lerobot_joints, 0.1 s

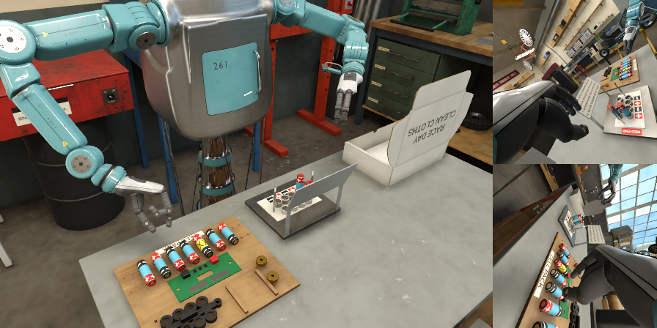R joints -28 96 -21 109 33 18 -7, 356 -387 950, 52 -2 -86, 31 93 17, 12, tips 15 28 124, 15 66 126, 6 44 74. L joints 36 68 -47 128 69 -33 -1, 415 165 1084, 23 -31 -92, -56 73 -39, 30, tips 15 -24 124, 24 -69 125, 6 -69 125. Torso joints 423. Base. Camera 994 -622 1557, -66 51 -55, 61 79 0
{"right_j1.pos": -27.9, "right_j2.pos": 95.8, "right_j3.pos": -21.5, "right_j4.pos": 109.5, "right_j5.pos": 33.5, "right_j6.pos": 18.5, "right_j7.pos": -7.0, "right_grip.pos": 13, "right_thumb_x.pos": 15.2, "right_thumb_y.pos": 27.5, "right_thumb_z.pos": 124.5, "right_index_x.pos": 15.5, "right_index_y.pos": 65.7, "right_index_z.pos": 125.9, "right_middle_x.pos": 6.2, "right_middle_y.pos": 43.5, "right_middle_z.pos": 73.9, "left_j1.pos": 36.1, "left_j2.pos": 67.7, "left_j3.pos": -46.8, "left_j4.pos": 127.6, "left_j5.pos": 69.5, "left_j6.pos": -32.8, "left_j7.pos": -1.2, "left_grip.pos": 31, "left_thumb_x.pos": 15.2, "left_thumb_y.pos": -24.0, "left_thumb_z.pos": 124.4, "left_index_x.pos": 23.7, "left_index_y.pos": -69.2, "left_index_z.pos": 125.1, "left_middle_x.pos": 6.5, "left_middle_y.pos": -69.1, "left_middle_z.pos": 124.8, "t1.pos": 423.4, "forward.pos": 0.0, "left.pos": 0.0, "turn_left.pos": 0.0}

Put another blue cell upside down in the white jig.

{"right_j1.pos": -27.0, "right_j2.pos": 93.1, "right_j3.pos": -25.2, "right_j4.pos": 100.1, "right_j5.pos": 28.0, "right_j6.pos": 29.8, "right_j7.pos": -15.3, "right_grip.pos": 13, "right_thumb_x.pos": 15.6, "right_thumb_y.pos": 27.8, "right_thumb_z.pos": 124.5, "right_index_x.pos": 15.3, "right_index_y.pos": 65.4, "right_index_z.pos": 125.8, "right_middle_x.pos": 6.1, "right_middle_y.pos": 43.6, "right_middle_z.pos": 74.1, "left_j1.pos": 36.1, "left_j2.pos": 67.6, "left_j3.pos": -46.7, "left_j4.pos": 127.7, "left_j5.pos": 69.3, "left_j6.pos": -32.9, "left_j7.pos": -1.0, "left_grip.pos": 31, "left_thumb_x.pos": 15.4, "left_thumb_y.pos": -24.4, "left_thumb_z.pos": 123.9, "left_index_x.pos": 23.6, "left_index_y.pos": -69.3, "left_index_z.pos": 125.0, "left_middle_x.pos": 6.5, "left_middle_y.pos": -69.3, "left_middle_z.pos": 124.9, "t1.pos": 423.4, "forward.pos": -0.1, "left.pos": -0.2, "turn_left.pos": 0.0}
